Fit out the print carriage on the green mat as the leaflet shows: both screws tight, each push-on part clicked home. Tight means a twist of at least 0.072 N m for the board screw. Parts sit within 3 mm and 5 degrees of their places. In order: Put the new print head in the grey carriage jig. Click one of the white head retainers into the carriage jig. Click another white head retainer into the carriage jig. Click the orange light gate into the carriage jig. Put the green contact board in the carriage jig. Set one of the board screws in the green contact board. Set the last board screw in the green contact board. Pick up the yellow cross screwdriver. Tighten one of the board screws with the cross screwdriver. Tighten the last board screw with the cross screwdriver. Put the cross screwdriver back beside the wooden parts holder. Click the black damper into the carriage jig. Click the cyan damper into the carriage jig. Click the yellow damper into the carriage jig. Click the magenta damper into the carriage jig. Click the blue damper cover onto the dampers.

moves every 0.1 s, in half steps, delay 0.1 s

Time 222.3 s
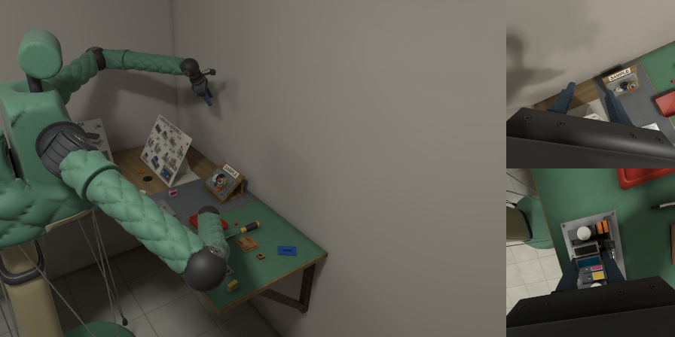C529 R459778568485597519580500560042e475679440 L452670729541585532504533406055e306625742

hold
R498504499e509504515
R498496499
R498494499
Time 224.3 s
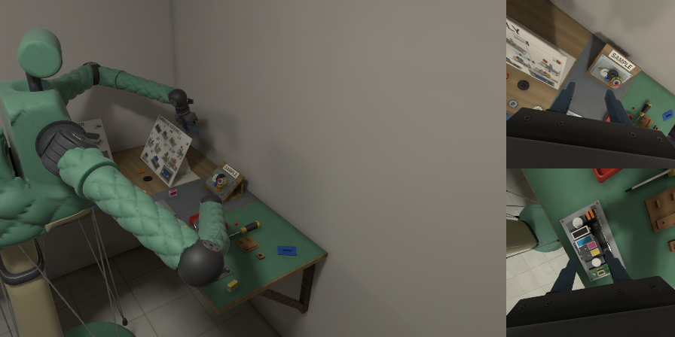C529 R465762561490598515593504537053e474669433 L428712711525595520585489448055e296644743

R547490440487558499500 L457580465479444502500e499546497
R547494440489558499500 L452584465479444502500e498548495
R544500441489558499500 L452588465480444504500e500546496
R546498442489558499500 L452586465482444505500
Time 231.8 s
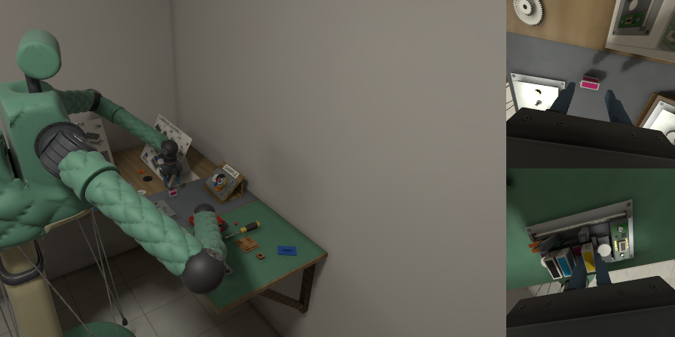C529 R463779559500600500560500420016e475682441 L403776692500600500583500556055e293678738

R498494499
hold
hold
hold
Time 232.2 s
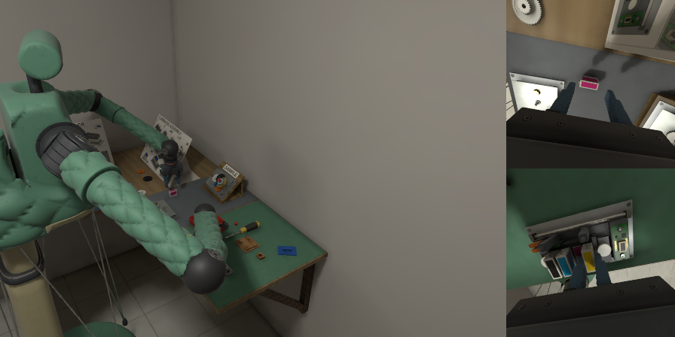C529 R463778559500600500560500420016e475682441 L403776692500600500583500556055e293678738

R497494501500500500510
R497494501500500500509
hold
hold
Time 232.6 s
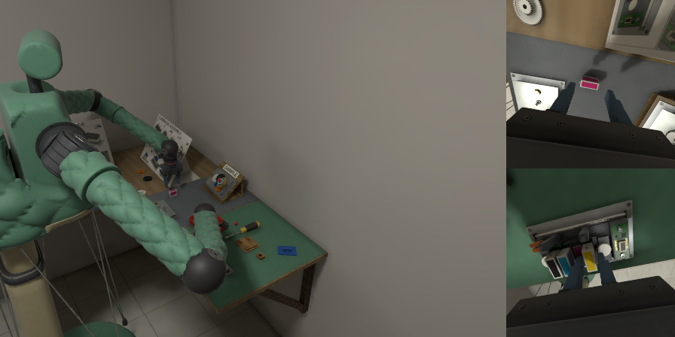C529 R463778559500600500560500420026e475682441 L403776692500600500583500556055e293678738

R498494499
R499470497
R502442495499500497500
R517420481502500492500
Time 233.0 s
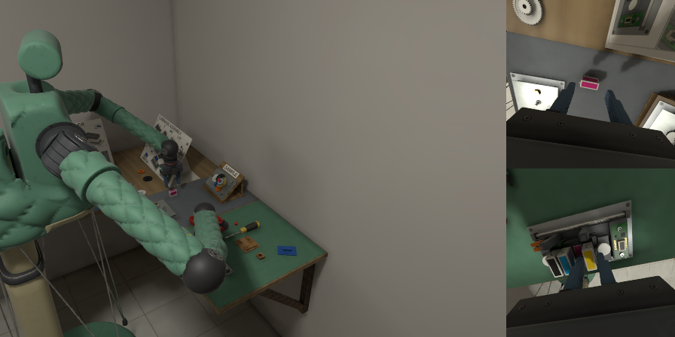C529 R463776559500600500560500420025e475681440 L403776692500600500583500556055e293678738

R535418466502500486500e492444464
R557432447503500479500e483434450
R570450433503500475500
R576462420501500474500
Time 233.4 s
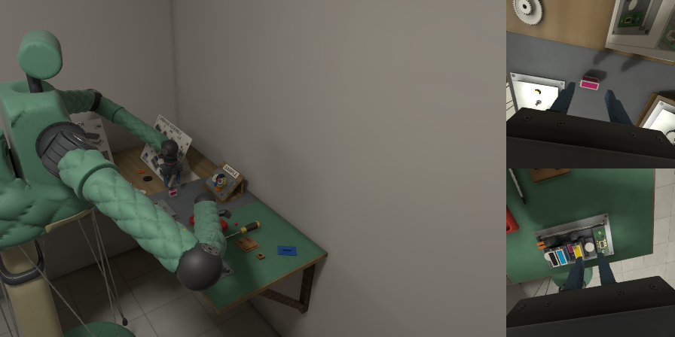C529 R470761553509600501559495420025e472669431 L403776692500600500583500556055e293678738

R574466415501500474500
R565470411499500478500
R558472406498500481500
R551476402494500484500
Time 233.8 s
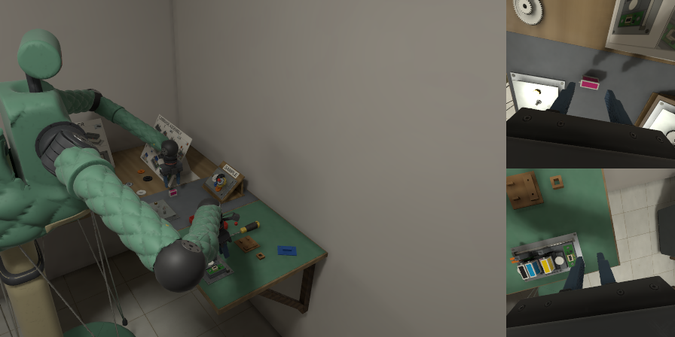C529 R485754535527596502558486420025e463655417 L403776692500600500583500556055e293678738

R547480396493502486500
R546486395492502488500
R546490394494502489500
R551492398494500489500
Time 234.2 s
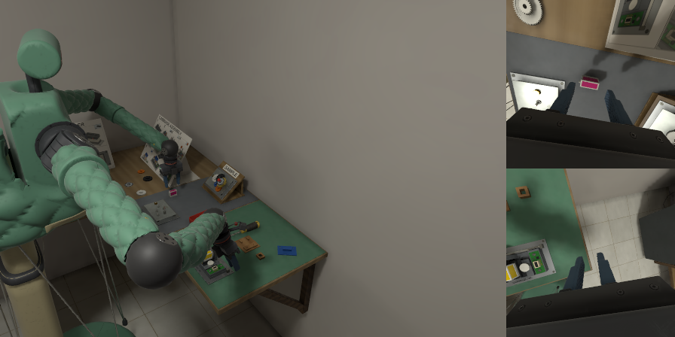C529 R496750515536593498555477420025e452641406 L403776692500600500583500556055e293678738

R552494405495500487500e463466474
R545496421494500489500
R534496441497500492500
R519496469498502495500
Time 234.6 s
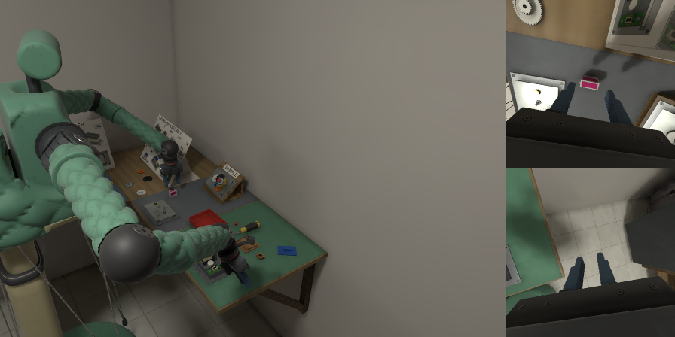C529 R507750495543590494553469421025e443631400 L403776692500600500583500556055e293678738

hold
hold
hold
R496496498 L495518496500498500514
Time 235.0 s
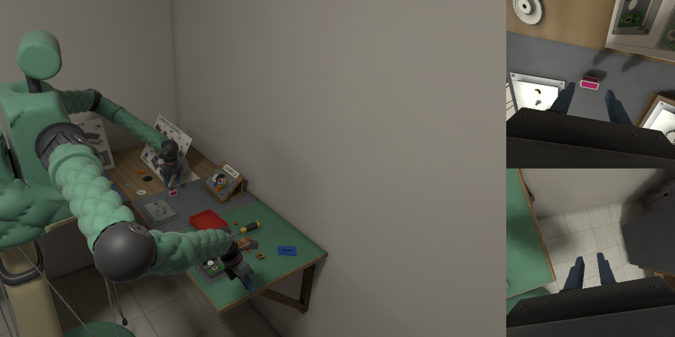C529 R509750491545589493552468421025e442630399 L403776692500600500583500556055e293678738

L495538491e520518494
L494544493500498500500
L498538499
L496538498
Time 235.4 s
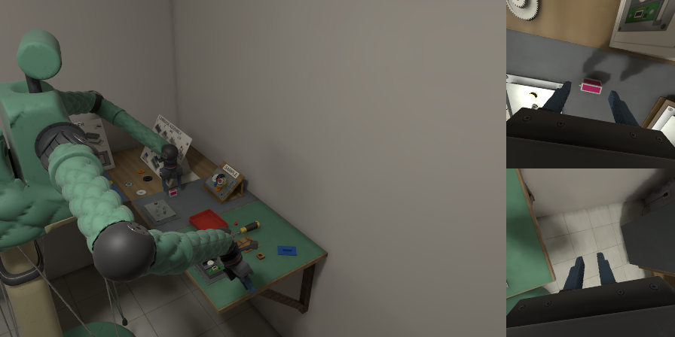C529 R509750491545589493552467421025e441630399 L403782691500600500582500557069e295681737

L498534499
L497520501
hold
hold
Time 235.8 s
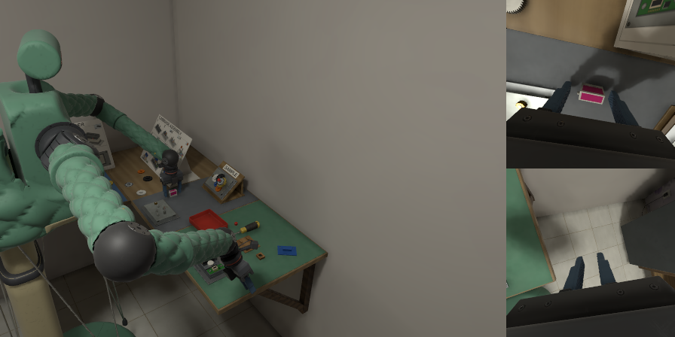C529 R509750491545589493552467421025e442630399 L403789691500600500582500557069e296684736

hold
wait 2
L496500498
hold
hold
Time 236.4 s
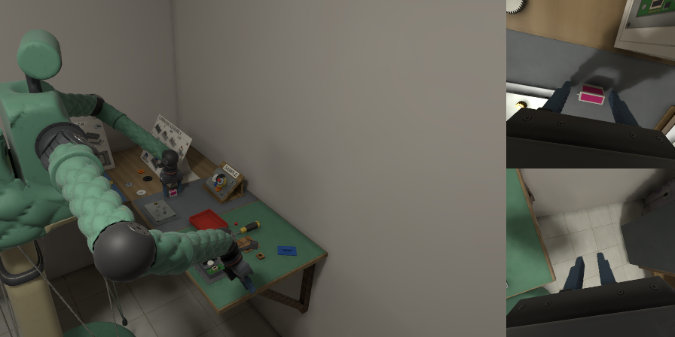C529 R509750491545589493552468421025e442630399 L403789691500600500582500558069e295684736

hold
L497498501500500500460
L497498501500500500460
L498498499500500500460
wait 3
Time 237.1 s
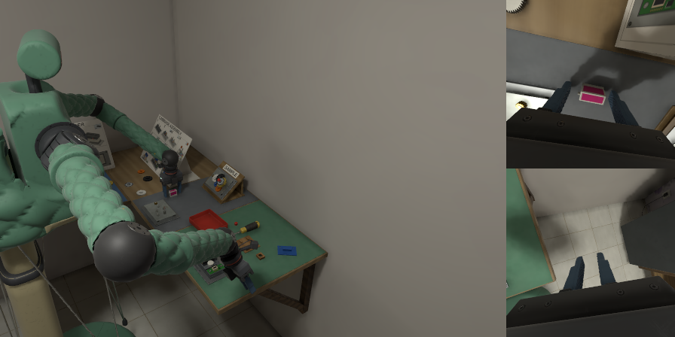C529 R509750491545589493552468421025e442630399 L403789690500600500582500557069e296684736

L497496501500500500460
L497498501500500500460
L497498501500500500490
L497498501500500500490
L497482501500500500490
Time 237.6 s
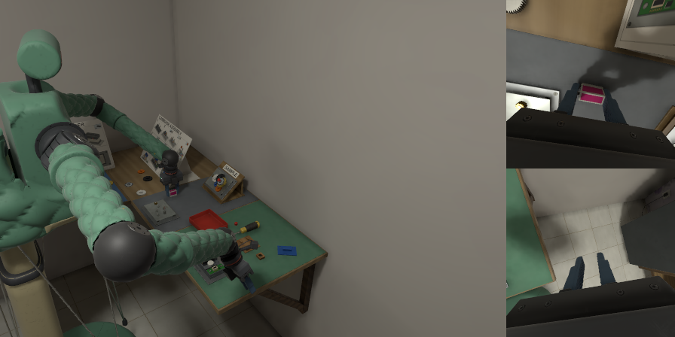C529 R509750491545589493552468421025e442630399 L403789690500600500582500557042e296684736

L498456499e501480507
L498428499e498470510
L498408499e494462513
L503402488502508496500e499462511
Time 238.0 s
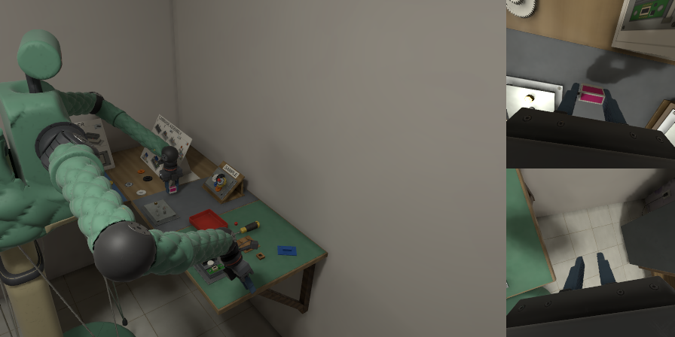C529 R509750491545589493552468421025e442630399 L403782690500600500582500558042e294681737

L513410471508522493500e516466509
L524430452511536490500
L534456436515546487500
L539474428516554483500
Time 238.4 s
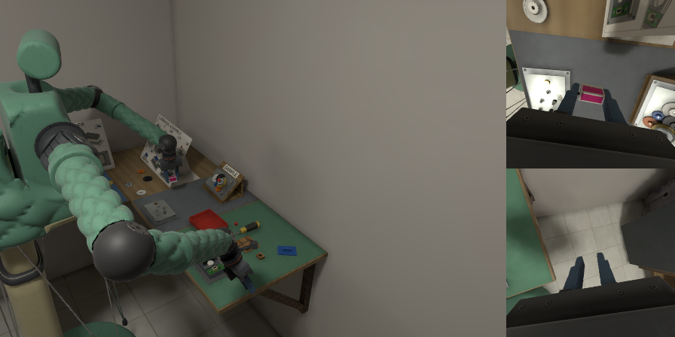C529 R509750491545589493552467421025e442630399 L406764685505600504589494545042e296674739

L541484424516556483500e564506494
L539486423516554483500e567504493
L541486420516556483500e570506490
L539488419517556486500e574508488
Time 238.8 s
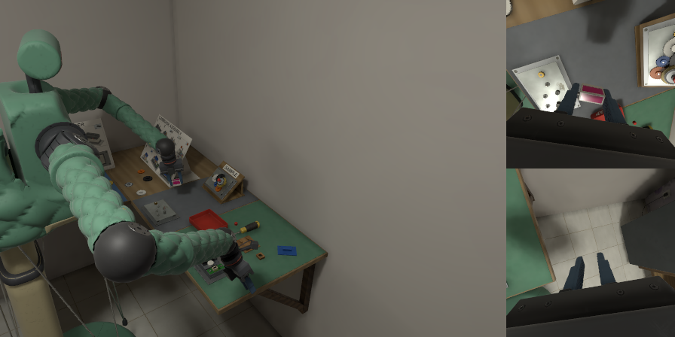C529 R510750491545589493552468421025e442630399 L415760670519597511598480507042e307674738

L538488421517556488500e576502487
L539488419517556488500e581502482
L540490417518556490500e586500480
L540490413517558492500e592496476
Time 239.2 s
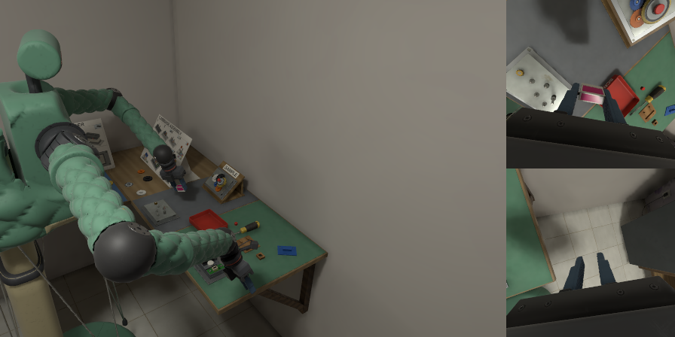C529 R509750491545589493552467421025e442630399 L423758653533594513590473465042e322675735

L539492414518556495500e596490473
L540492413518558495500e600484469
L540494413516558499500e603480463
L537498414517558501500e601476462
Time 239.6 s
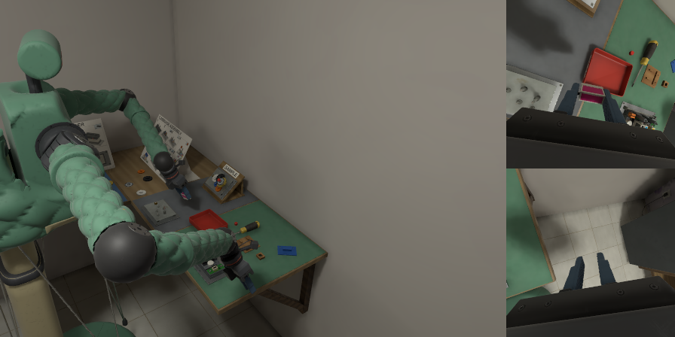C529 R510750491545589493552467421025e442630399 L432756635542590509566477429042e341673730

L536498411516558503500e607470454
L535500413515556505500e607466448
L535500413516556509500e608464442
L535502415516556509500e606460436
